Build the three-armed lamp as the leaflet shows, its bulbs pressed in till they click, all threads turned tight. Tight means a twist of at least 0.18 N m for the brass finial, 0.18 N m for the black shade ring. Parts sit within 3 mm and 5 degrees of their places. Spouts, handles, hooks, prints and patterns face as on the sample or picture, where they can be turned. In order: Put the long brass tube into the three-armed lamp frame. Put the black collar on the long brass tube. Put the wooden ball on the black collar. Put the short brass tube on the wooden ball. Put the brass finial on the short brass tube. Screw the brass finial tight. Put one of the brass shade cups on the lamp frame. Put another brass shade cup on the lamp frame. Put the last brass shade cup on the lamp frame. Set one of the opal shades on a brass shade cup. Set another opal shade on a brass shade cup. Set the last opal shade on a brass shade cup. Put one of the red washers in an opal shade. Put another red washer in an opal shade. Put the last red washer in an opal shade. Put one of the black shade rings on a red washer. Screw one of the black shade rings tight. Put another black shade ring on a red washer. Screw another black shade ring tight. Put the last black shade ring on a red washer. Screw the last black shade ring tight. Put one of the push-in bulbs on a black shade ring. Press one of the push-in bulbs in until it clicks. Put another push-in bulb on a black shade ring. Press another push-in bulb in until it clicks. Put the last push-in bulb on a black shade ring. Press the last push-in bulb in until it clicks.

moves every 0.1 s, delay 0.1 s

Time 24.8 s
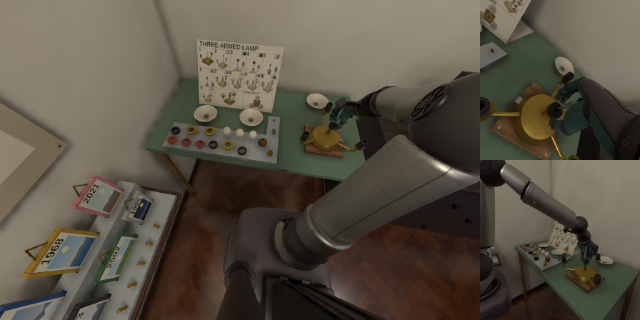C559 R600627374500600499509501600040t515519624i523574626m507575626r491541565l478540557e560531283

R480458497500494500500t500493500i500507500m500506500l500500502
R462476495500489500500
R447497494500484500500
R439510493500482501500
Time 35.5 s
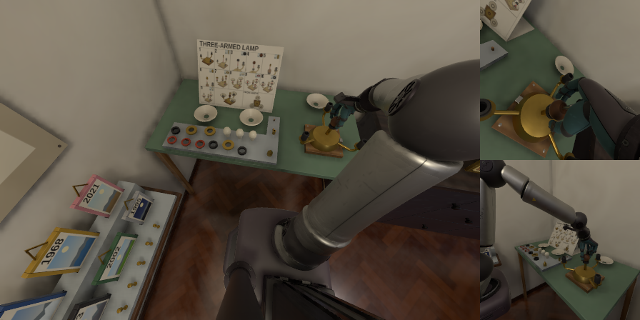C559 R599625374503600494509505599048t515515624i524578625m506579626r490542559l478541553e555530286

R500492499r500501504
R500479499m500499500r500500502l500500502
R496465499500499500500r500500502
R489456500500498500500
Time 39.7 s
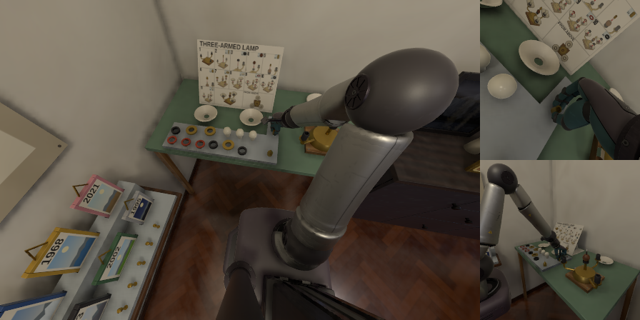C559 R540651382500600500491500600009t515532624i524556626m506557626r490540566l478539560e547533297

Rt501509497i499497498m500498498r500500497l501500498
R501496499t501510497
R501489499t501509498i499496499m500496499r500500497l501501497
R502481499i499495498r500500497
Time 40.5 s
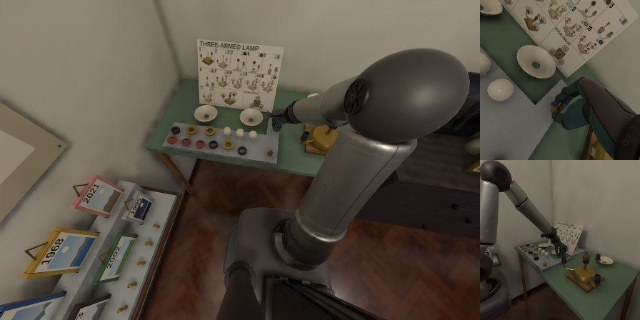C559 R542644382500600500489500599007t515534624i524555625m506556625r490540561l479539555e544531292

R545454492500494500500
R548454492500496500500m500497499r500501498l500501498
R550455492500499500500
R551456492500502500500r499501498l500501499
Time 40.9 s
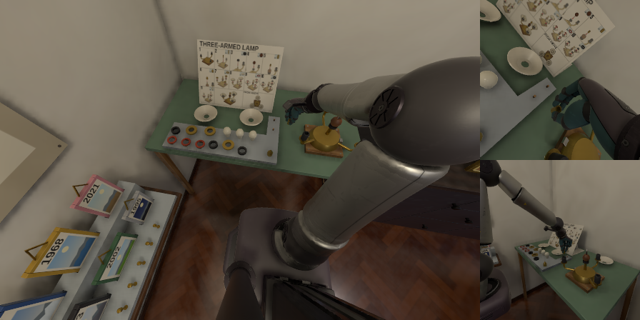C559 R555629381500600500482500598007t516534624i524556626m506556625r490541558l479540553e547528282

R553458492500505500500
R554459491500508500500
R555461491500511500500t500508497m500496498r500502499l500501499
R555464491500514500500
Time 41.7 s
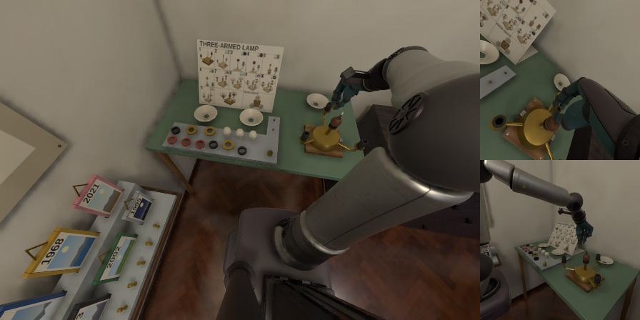C559 R592603376500600500504500600007t516534624i524556626m506556625r490543556l478542551e548527277

R517499496
hold
hold
hold
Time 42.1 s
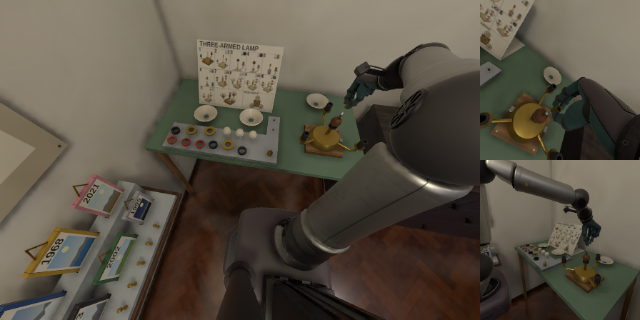C559 R600602375500600500513500599007t516534624i524556626m506556625r490543556l478542551e550528278

hold
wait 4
R499508498501500500500
R499516498503500499500
R499520498
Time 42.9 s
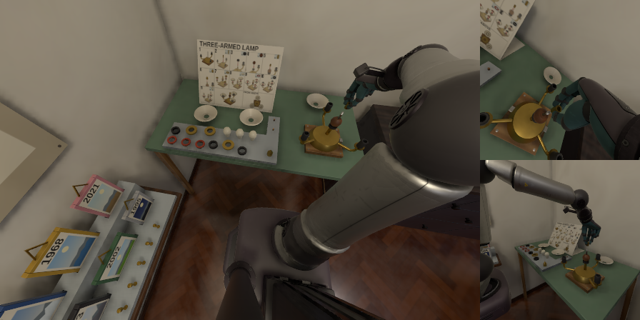C559 R600603375500600501513499599007t516534624i524556626m506556625r490543556l478542551e550528278

R499518498
R500516499
R500516499
R500518499
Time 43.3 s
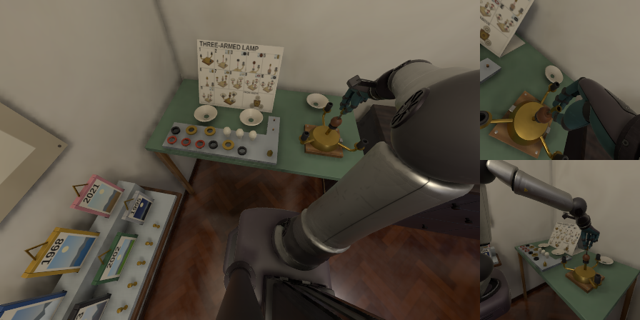C559 R600610375501600503513497599007t516534624i524556626m506556625r490543556l478542551e550528278

R500519499t499506499i499497499m500497499
R500515499t500502500i500499500m500499500
R500509499t500499500i500501500m500501500
R500503499t500497500i500503500m500503500
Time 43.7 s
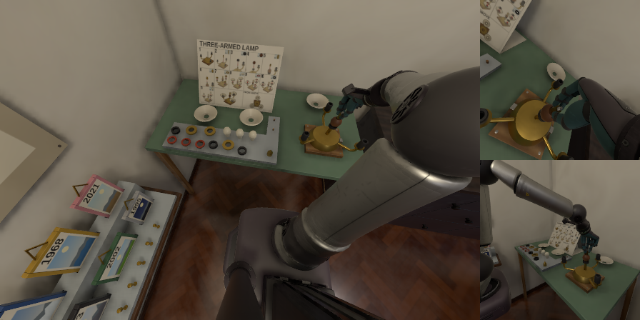C559 R600616374501600503513497599008t515533624i524556626m506557626r490543556l478542551e552528280

Rt500495500i500505500m500505500
Rt500493500i500510500m500509500r500498504l501498502
Rt500497500i500507500m500507500r500499504l501498505
Rm500504500r500498507l500499504
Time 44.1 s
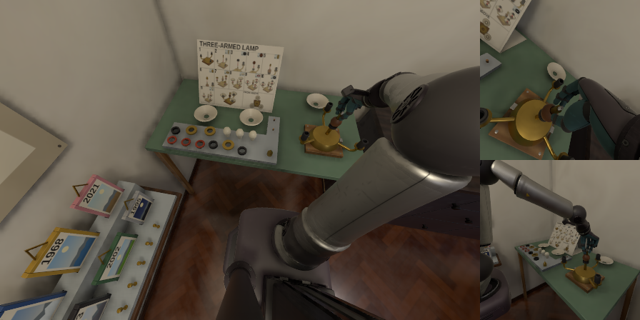C559 R600616374501600503513497599021t515527624i524563626m506564625r490542558l478540552e552528281

Rt500502500r500500504l500499503
R499493499t500501500r500500503l500500502
R499481498r500500502
R489474495500496500500t500494500i500506500m500506500r500500502l501500502
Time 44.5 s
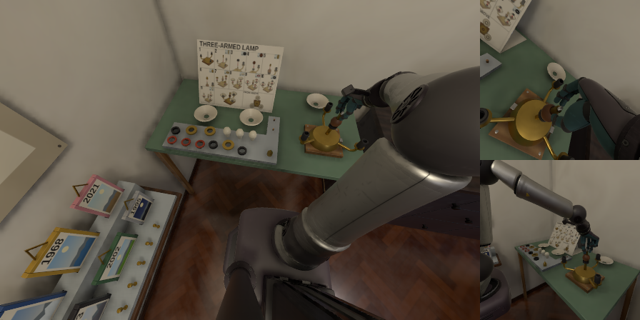C559 R600615374501600503513497599023t515528624i524566626m506566625r490541563l478539556e552528280

R472477489500491500500r500500502
R455489484500486501500r500500502l500500502
R445502481499483501500r500499501l500500502
R442512480499482500500t500499500r500499501
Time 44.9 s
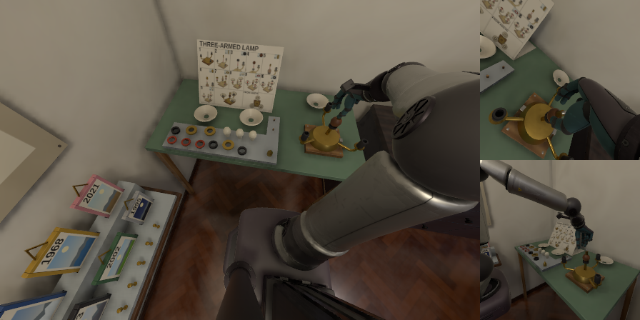C559 R590609371500600503502497600034t515523624i524571626m506572626r490541565l478539559e548527274

R442519480499482500500
R443522480499482500500
R444525480499483500500
R445528481499482500500
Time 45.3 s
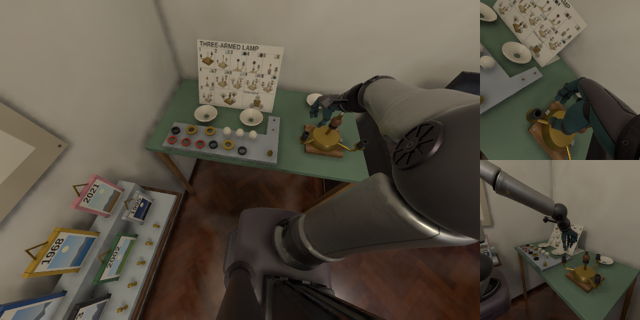C559 R570615365500600502481498598035t515522624i524571626m506572626r490540566l478539560e544526267

R446529481499483500500
R447532482499482501500
R449533482499482501500
R451536483499482500500
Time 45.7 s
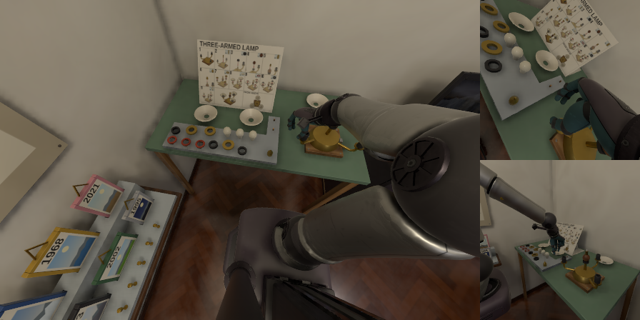C559 R552626358500600501461499592035t515522624i524571626m506572626r490540566l478539560e542526264

R453538484500483500500
R460538486500486500500
R469533488500491500500
R481524492
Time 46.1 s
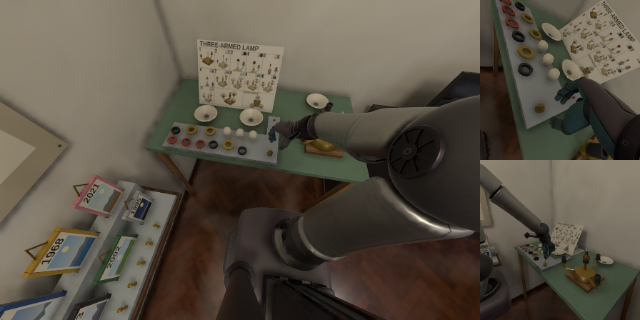C559 R536638353500600500444500583035t515522624i524572626m506572626r490540566l478539560e544526268

hold
R497505498
hold
hold
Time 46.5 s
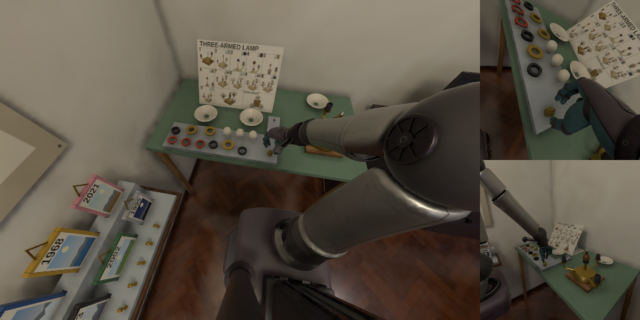C559 R533643352500600500442500582035t515522624i524572626m506572626r490540566l478539560e545526272

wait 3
R501499500
hold
R501499500
hold
hold
R501505499
R501511499
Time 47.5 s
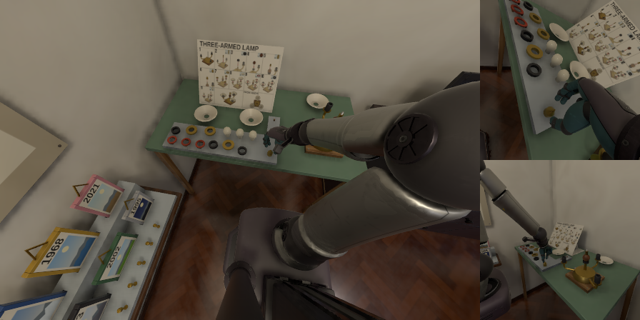C559 R533643352500600500443500582035t515522624i524572626m506572626r490540566l478539560e545526272

R501516499
R501517500
R501516500e504504518
R500516499t500505500i500494500m500494500
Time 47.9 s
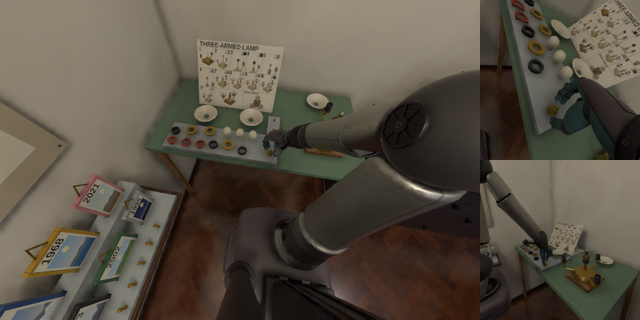C559 R533648352500600500443500582035t515522624i524572626m506572626r490540566l478539560e546527277

R500512499
R501508499t500505500i500493500m500494500
Rt500504500i500493500m500494500
Rt500504500i500493500m500494500
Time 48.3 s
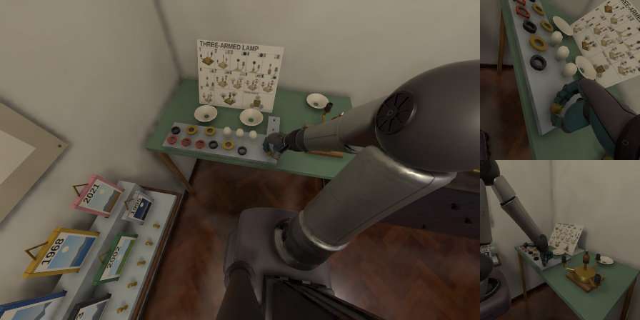C559 R533652352500600500443500582023t515527624i524565626m506566626r490540566l478539560e548528281

R500500499t500504500i500498499m500494499
Rt500503499i499497499m500499499
Rt501508498i499496498m500498498r500500498l500500498
Rt501509497i499494498m500497498r500500497l501500497
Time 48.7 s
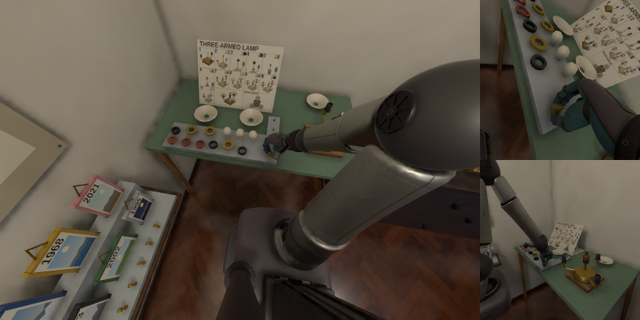C559 R533653352500600500443500582020t515528625i524562626m507563626r490540566l478539560e548528282

hold
R501498499t501509498i499494499m499496499r500500497l501501497
R501492499r500500497
R503483500l500500498
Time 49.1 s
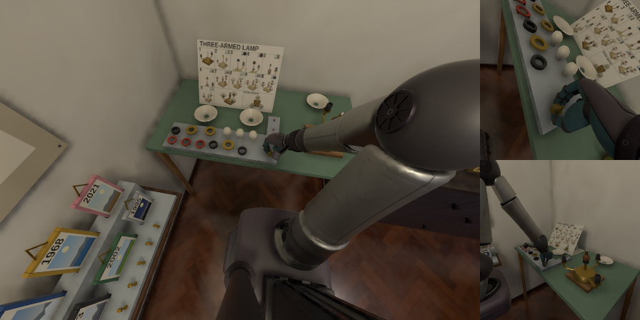C559 R533653352500600500443500582019t515528624i524562626m506562625r490540562l479540556e548528282

R510472502500502500500r500500497l500500498
R521465506500505500500
R534459510500508500500r500501497l500501498
R544456514500510500500
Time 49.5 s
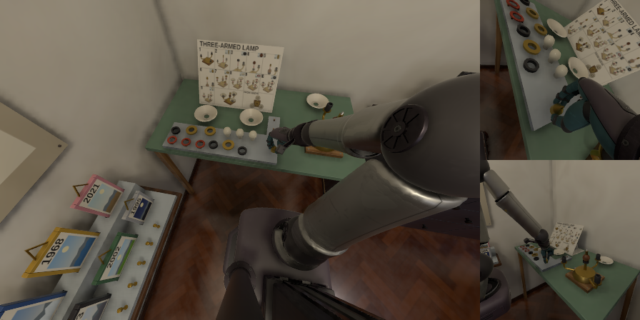C559 R537643353500600500445500584019t515528624i524562626m506562625r490540559l479540554e545527275

R550455515500511500500
R553456516500511500500r499501498l500501498
R554458517500511500500
R554459517499511500500
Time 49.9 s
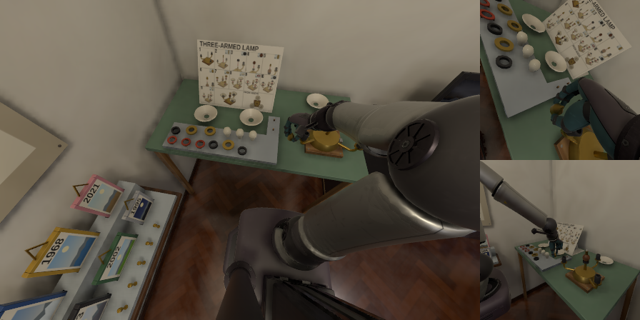C559 R553629359500600500456500590019t515528624i524562626m506562625r490541557l478541552e544526269

R555460517499511500500r500502499
R556461517500511500500
R556462518500510500500
R557464518500510500500
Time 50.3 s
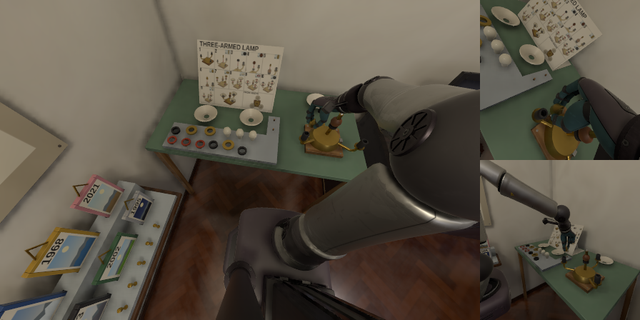C559 R572615365500600499468500595019t515528624i524562626m506562625r490543556l478542551e545526270

R557466518500511499500
R557469518500510499500
R551477516500508499500
R542487513500505500500
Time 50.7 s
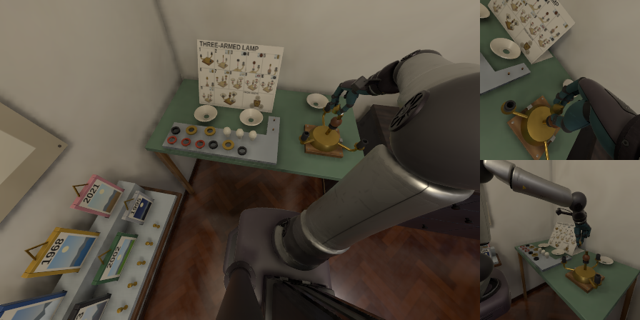C559 R591604372500600499480501598019t515528624i524562626m506562625r490543556l478542551e549527277

R526495507
hold
hold
hold
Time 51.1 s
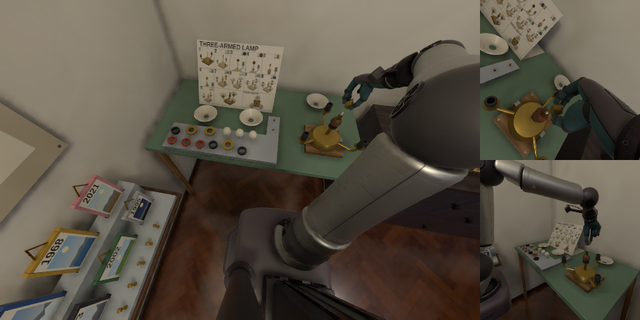C559 R600602374500600499483501598019t515528624i524562626m506562625r490543556l478542551e553529283

hold
R500499500
hold
R500503499
R499512498501500501500
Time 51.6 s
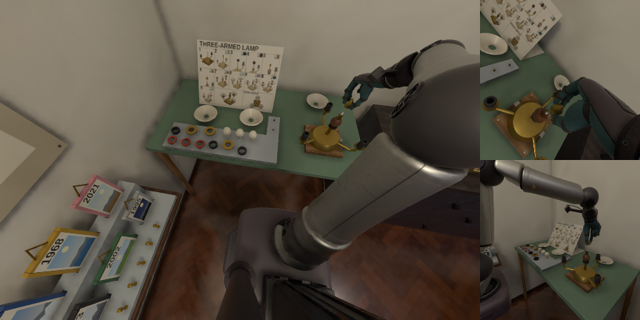C559 R600602375500600499483501598019t515528624i524562626m506562625r490543556l478542551e553529283

R499517498
R499518498501500502500
R499515499
R500513499t500509498i499494498m501497499
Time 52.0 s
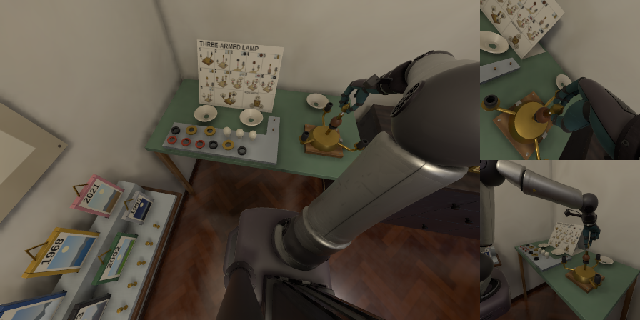C559 R600607375499600500483500598019t515528624i524562626m506562625r490543556l478542551e554530284

R500510499
R500506499
Rt500505499i499497499m500498499
R500498499t501500500i500501500m499500500
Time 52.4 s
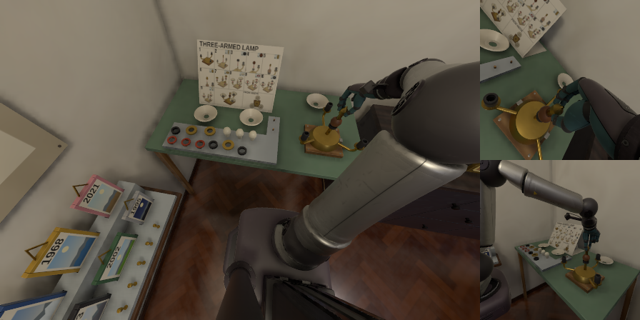C559 R600611375498600500483500598019t514528624i524561626m507562625r490543556l478542551e555530285

R500497499t501498500i500503500m499502500
Rt501496500i500505500m499505500
Rt500495500i500509500m500507500r500499502l500499501
Ri500506500m500505500r500496504l501497503
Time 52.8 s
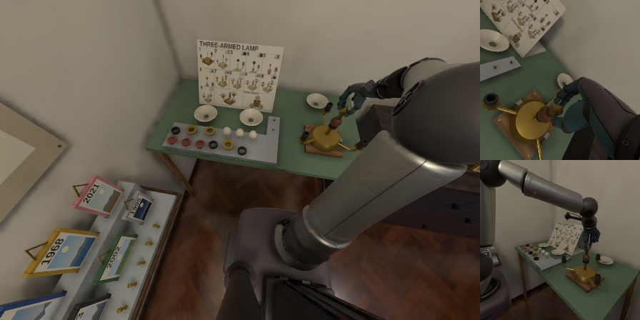C559 R600610375498600500483500598025t515525624i524565626m506566625r490543556l478542551e555530284

R500496499t500501500r500499505l501498505
R500489499t500502500r500499503
R502484497503500500500r500500506l500500502
R505483493507500501500i500499500l500500502
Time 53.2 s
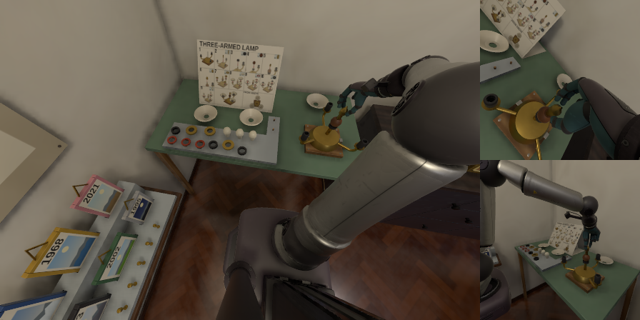C559 R600608375498600500483499598030t515524624i524570626m506569625r490541561l479539555e555530284

R508484489512500501500r500500504
R511484486516500502500r500500502
R512483486518500502500l500500502
R512484486518500502500
